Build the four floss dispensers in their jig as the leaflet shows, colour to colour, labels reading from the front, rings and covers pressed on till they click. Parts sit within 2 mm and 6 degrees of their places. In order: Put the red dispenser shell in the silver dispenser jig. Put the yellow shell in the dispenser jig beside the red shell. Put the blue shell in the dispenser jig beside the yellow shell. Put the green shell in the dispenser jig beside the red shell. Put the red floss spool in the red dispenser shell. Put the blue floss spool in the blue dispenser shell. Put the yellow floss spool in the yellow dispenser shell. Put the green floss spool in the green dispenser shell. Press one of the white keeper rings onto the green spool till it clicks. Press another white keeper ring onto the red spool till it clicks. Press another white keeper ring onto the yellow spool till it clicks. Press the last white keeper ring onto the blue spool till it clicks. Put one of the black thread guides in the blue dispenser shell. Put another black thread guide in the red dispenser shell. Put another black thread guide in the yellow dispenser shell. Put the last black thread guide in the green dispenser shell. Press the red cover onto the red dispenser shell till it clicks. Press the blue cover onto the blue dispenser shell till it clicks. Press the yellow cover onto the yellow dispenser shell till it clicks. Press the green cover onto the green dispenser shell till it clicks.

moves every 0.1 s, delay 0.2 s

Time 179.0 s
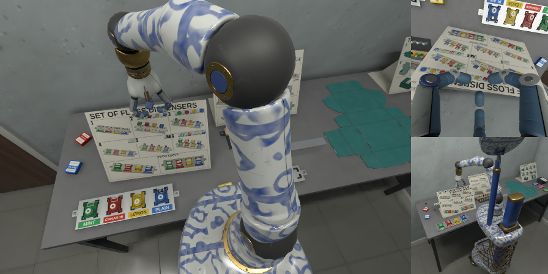C556 R460616354500600500402500518033t500475633i521512633m479512632e513531295 E490557

R500494505
hold
hold
hold
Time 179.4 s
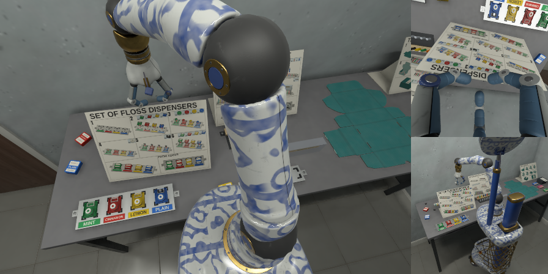C556 R460611358500600500401500517033t500475633i521512633m479512632e512532298 E490557

B502504500
B507514500
B513528500
R497501501 B519540500
B522546500
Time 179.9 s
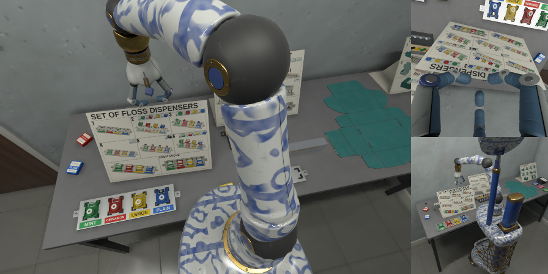C556 R459611358499600501401499517033t500475633i521512633m479512632e511532298 E490557

B522547500
B520543499
B516533499
B510519500
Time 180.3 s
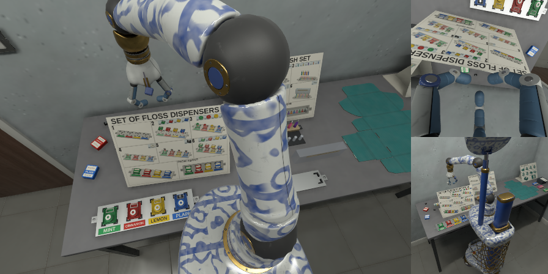C556 R460611358500600500401500517033t500475633i521512633m479512632e512532297 E490557

hold
hold
hold
hold
